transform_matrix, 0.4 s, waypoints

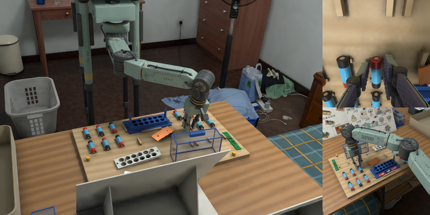R 803 173 48, -25 -1 -97, 5 -100 0, 23. Base. Camera 1818 -359 833, -79 31 -53, 34 94 4
matrix: 0.966 0.054 -0.253 0.803 0.053 -0.999 -0.013 0.173 -0.254 0.000 -0.967 0.048; gripper: 0.023
base: 0.000 0.000 0.000

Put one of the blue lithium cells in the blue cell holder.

matrix: 0.966 0.053 -0.253 0.804 0.051 -0.999 -0.013 0.173 -0.253 -0.001 -0.967 0.044; gripper: 0.012
